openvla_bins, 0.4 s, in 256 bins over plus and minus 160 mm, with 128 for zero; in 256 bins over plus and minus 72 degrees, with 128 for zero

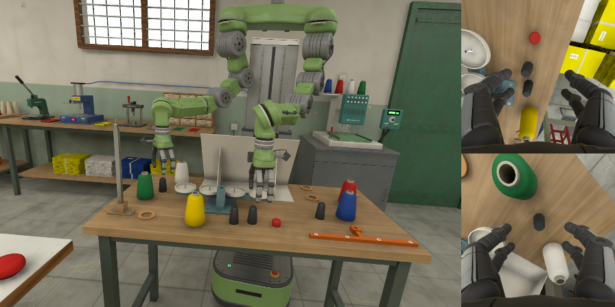R -292 61 1057, -6 96 26, -60 -24 76, 86, tips 19 -51 147, 18 51 147, -18 51 147, -18 -51 147. L 97 126 809, -5 97 25, 12 26 -96, 86, tips 19 51 147, 18 -51 147, -18 -51 147, -18 51 147. Base. Camera 452, 6 -97 -25

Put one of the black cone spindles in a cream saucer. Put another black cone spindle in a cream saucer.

126 139 132 128 128 128 116 128 136 128 128 116 128 128 116 128 128 140 128 121 144 145 129 108 123 115 128 119 128 128 140 128 128 140 128 128 116 128 128 128 128
